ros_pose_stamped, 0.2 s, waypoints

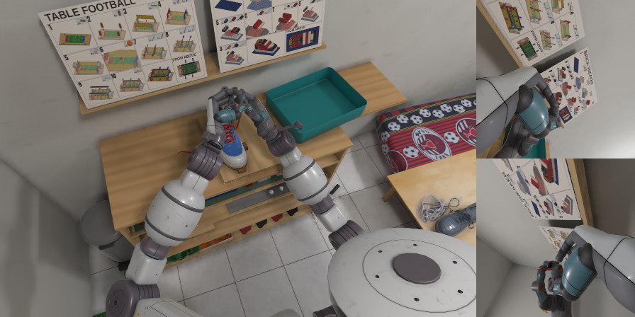R 802 6 1113, -18 59 78, 98 14 13, 7, tips 24 39 133, 26 78 135, 8 54 93. L 795 8 1156, 21 -96 18, -98 -21 4, 0, tips 24 -49 133, 28 -64 136, 9 -56 79. Base. Camera 176 271 1826, 51 -20 -84, -37 -93 0
right_pose: {position: {x: 0.8021, y: 0.0062, z: 1.1132}, orientation: {x: -0.168, y: -0.284, z: -0.635, w: 0.698}}
right_gripper: {position: 0.0066}
right_thumb: {thumb_x: 0.0243, thumb_y: 0.0389, thumb_z: 0.1334}
right_index: {index_x: 0.0262, index_y: 0.0777, index_z: 0.1352}
right_middle: {middle_x: 0.0084, middle_y: 0.0542, middle_z: 0.0928}
left_pose: {position: {x: 0.7948, y: 0.0076, z: 1.1564}, orientation: {x: 0.508, y: -0.390, z: 0.588, w: 0.494}}
left_gripper: {position: 0.0000}
left_thumb: {thumb_x: 0.0242, thumb_y: -0.0492, thumb_z: 0.1330}
left_index: {index_x: 0.0278, index_y: -0.0643, index_z: 0.1360}
left_middle: {middle_x: 0.0091, middle_y: -0.0557, middle_z: 0.0785}
base: {forward: 0.0000, left: 0.0000, turn_left: 0.000}

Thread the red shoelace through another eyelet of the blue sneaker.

right_pose: {position: {x: 0.8005, y: 0.0153, z: 1.1202}, orientation: {x: -0.168, y: -0.283, z: -0.635, w: 0.699}}
right_thumb: {thumb_x: 0.0242, thumb_y: 0.0390, thumb_z: 0.1330}
right_index: {index_x: 0.0258, index_y: 0.0777, index_z: 0.1352}
right_middle: {middle_x: 0.0084, middle_y: 0.0542, middle_z: 0.0933}
left_pose: {position: {x: 0.7949, y: 0.0075, z: 1.1563}, orientation: {x: 0.508, y: -0.390, z: 0.588, w: 0.494}}
left_thumb: {thumb_x: 0.0250, thumb_y: -0.0536, thumb_z: 0.1311}
left_index: {index_x: 0.0288, index_y: -0.0593, index_z: 0.1330}
left_middle: {middle_x: 0.0091, middle_y: -0.0556, middle_z: 0.0782}
base: {forward: 0.0002, left: 0.0000, turn_left: 0.000}
